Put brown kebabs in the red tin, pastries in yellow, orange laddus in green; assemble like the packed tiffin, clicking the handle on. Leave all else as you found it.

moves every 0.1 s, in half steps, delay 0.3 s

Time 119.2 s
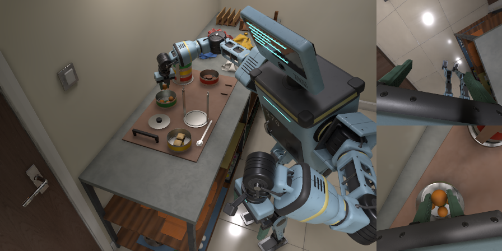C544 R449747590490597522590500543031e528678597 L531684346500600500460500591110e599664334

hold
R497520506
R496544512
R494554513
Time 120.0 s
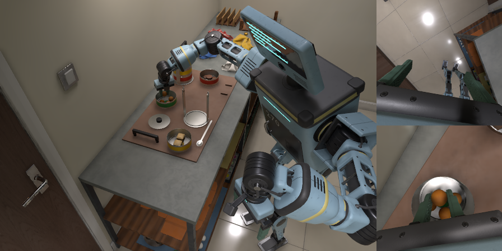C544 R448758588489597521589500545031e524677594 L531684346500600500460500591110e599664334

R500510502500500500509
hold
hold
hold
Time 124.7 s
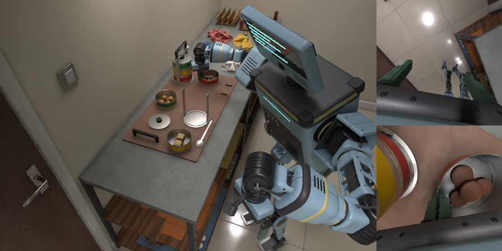C544 R504762635500600500597500525004e577709606 L531684346500600500460500591110e599664334

R490448438500486498500e502498500
R486444422500482498500e503484504
R485446415500480500500e501468510
R486448411500480500500e498452514
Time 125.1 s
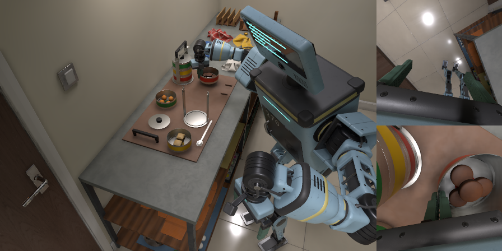C544 R504754629499600500596501528004e578708606 L531684346500600500460500591110e599664334

R486450409498482498500e489464511
R486450409498480498500e479482505
R484450409500480500500e469486504
R484450409500480500500
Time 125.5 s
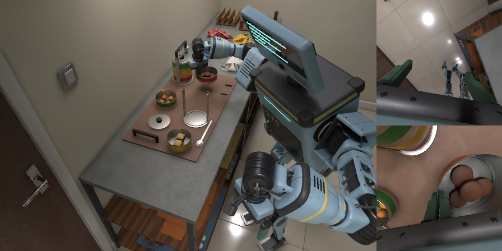C544 R501743611499600500591500542004e578702608 L531684346500600500460500591110e599664334

R486454407498480498500
R484450407498480500500
R484452409500482500500
R484452409500482500500
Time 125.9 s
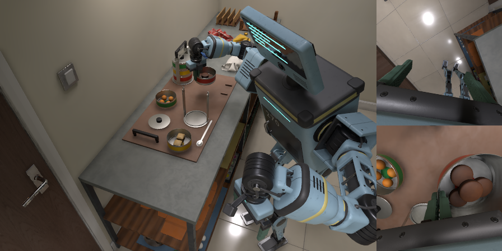C544 R498732591499600500583500555004e572698609 L531685346500600500460500591110e599664334

R484452407500480498500
R484452407500480498500
R484452409500480500500
R484454409500480500500
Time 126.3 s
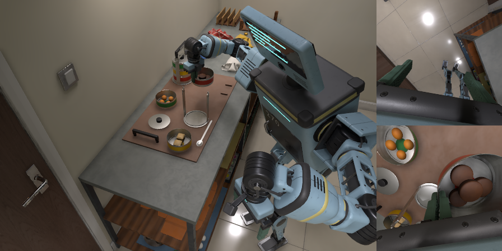C544 R495722570499600500575500566004e560694608 L531684346500600500460500591110e599664334

R486456409500480500500
R484456407500480500500
R484460409498482500500
R487476428500486498500
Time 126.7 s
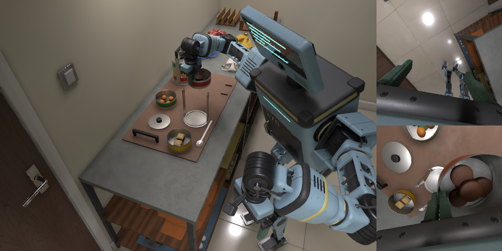C544 R491712550500600500564500577004e543685605 L531684346500600500460500591110e599664334

R492492451500490500500
R497498475500494500500
hold
hold
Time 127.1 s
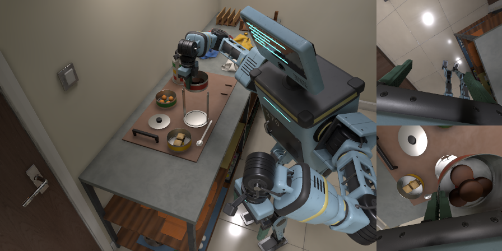C544 R489705532500600500554500584004e528673597 L531685346500600500460500591110e599664334

hold
R498524500502500498500
R498552500
R500570500
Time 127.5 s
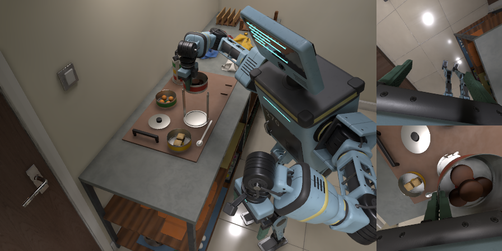C544 R488705531500600500552500585004e526672595 L531684346500600500460500591110e599664334

R502576500
R502578500
R500578500
R500578500
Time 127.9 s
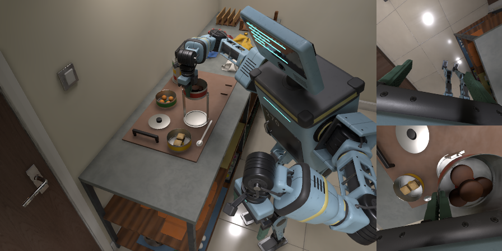C544 R488717530500600500552500585004e527674596 L531685346500600500460500591110e599664334

R500578500
R502580500
R502576500
R502568500
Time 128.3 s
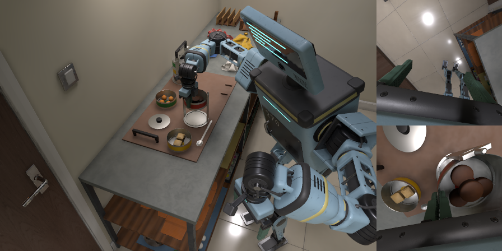C544 R488736530500600500552500585004e528678597 L531684346500600500460500591110e599664334

R500554500
R500540500
R500530500
R500514500
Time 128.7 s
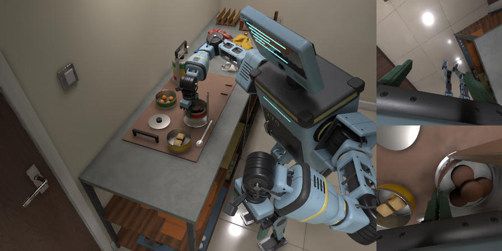C544 R488752530501600500553500585004e526679596 L531684346500600500460500591110e599664334

hold
hold
R502504502502500498500
R501510504504500499500e493494495
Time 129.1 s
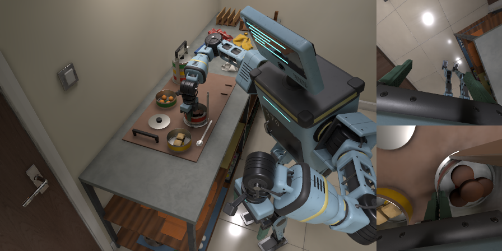C544 R488757530500600500553500585004e525680595 L531684346500600500460500591110e599664334

R502512502e491490495
R500512500e493492495
R500508500e496498497
R500504500500500500511e498496500
hold
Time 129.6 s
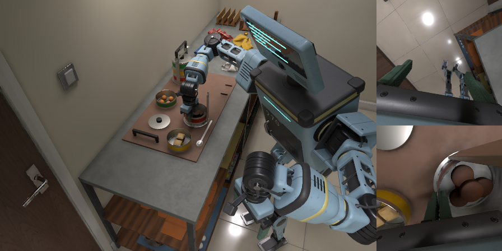C544 R488759531501600501553499585004e524679594 L531684346500600500460500591110e599663334

hold
hold
hold
hold
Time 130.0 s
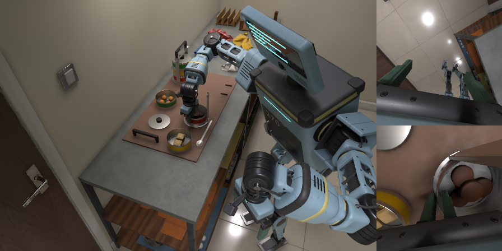C544 R488761531500600501553499585015e523678594 L531685346500600500460500591110e599664334

R500474500
R500452500
R497452494500504500500
R490464487500510500503
R474476468500520500500
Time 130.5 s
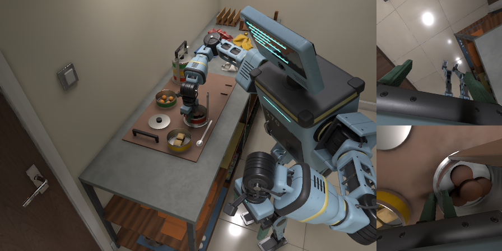C544 R488759531501600502553498585015e524678594 L531685346500600500460500591110e599664334

R462486451500528500500
R455492442500532500500e443474442
R454496439498534500500
R454498439498534502500
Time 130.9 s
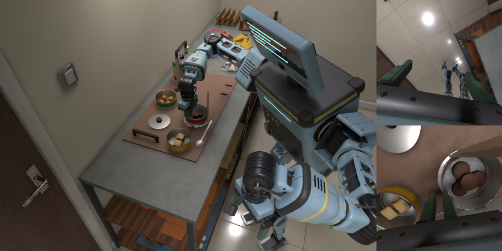C544 R485750527500600501560499580015e521675592 L531684346500600500460500591110e599664334

R452498439500534502500
R452500439500534500500
R454500439500534502500e460494434
R454500439498534502500e464498435
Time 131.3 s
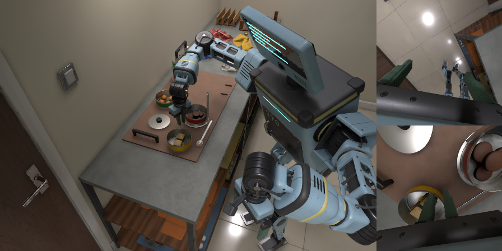C544 R475749514501600501578499563018e509669579 L531684346500600500460500591110e599664334

R455502442498534502500e468500435
R462502451500528502500e475506446
R471502462500520502500e483504459
R485502480498512500500e491500477
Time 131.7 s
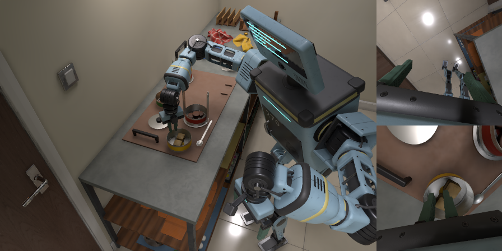C544 R465749500500600500592499540018e500667564 L531684346500600500460500591110e599663334

Re499500496
hold
hold
R498520502
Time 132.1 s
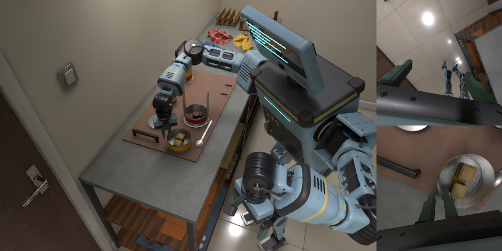C544 R459750491500600500597500525018e496667554 L531684346500600500460500591110e599663334

R498538502
R500544502
R500540500
R500532500
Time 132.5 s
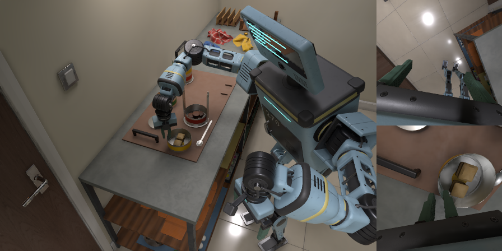C544 R459751492500600499597500524018e496668554 L531684346500600500460500591110e599663334

R500524500
R500516500
R500508500
R500504500
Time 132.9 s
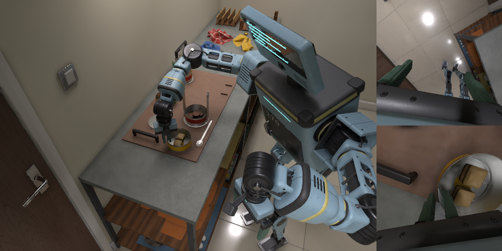C544 R459760492500600500597500524018e495672553 L531684346500600500460500591110e599664334

hold
R500500500502500500482
hold
hold
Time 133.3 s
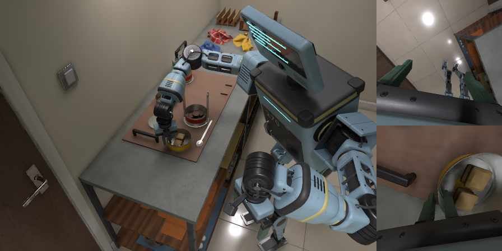C544 R459762492500600499597500524018e494673552 L531684346500600500460500591110e599664334

hold
hold
hold
R500472500500496500500
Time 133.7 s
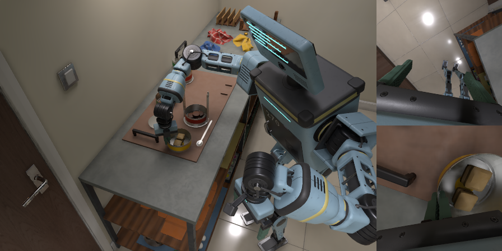C544 R459762492500600500597500525003e494673552 L531684346500600500460500591110e599664334

R500444500500492500500
R502418502500486500500e513468524
R507404505500478498500
R509398511500474498500
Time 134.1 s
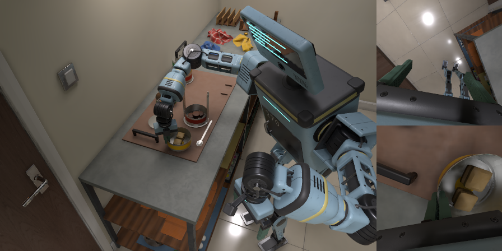C544 R459758492500600500596500527003e495672552 L531685346500600500460500591110e599664334

R512398516500472500500
R519404523500474500500e523472537
R524410529500474498500
R529420538500474498500
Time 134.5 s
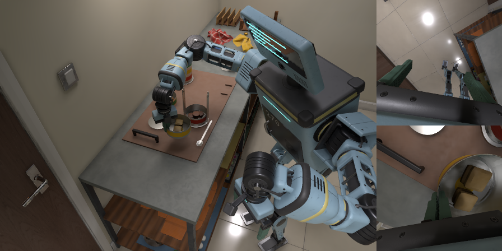C544 R460738494500600500590500543003e498664558 L531684346500600500460500591110e599664334

R534430545500476498500
R540440552500478498500
R545452556500478498500
R552462565502476498500
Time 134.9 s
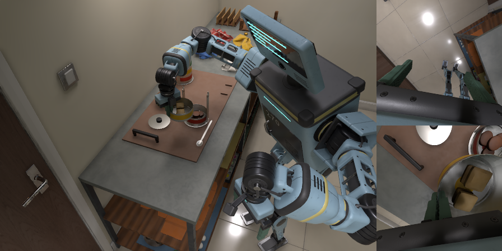C544 R466719501499600500580501560003e504658567 L531685346500600500460500591110e599663334

R557466572502474498500
R560470577500474498500e554544568
R559476574500476498500e552552561
R545490558500480498500e544542546
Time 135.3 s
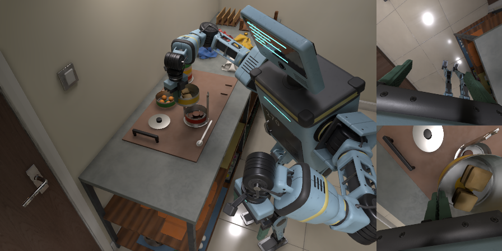C544 R476708515499600500568500574003e513658580 L531685346500600500460500591110e599663334

R529502538502486500500
R515508520502494498500
hold
hold
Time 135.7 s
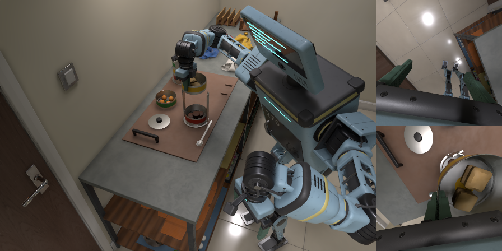C544 R487704529500600499554501584003e525667594 L531684346500600500460500591110e599663334

hold
R500522500502500498500
R500548500
R500564500
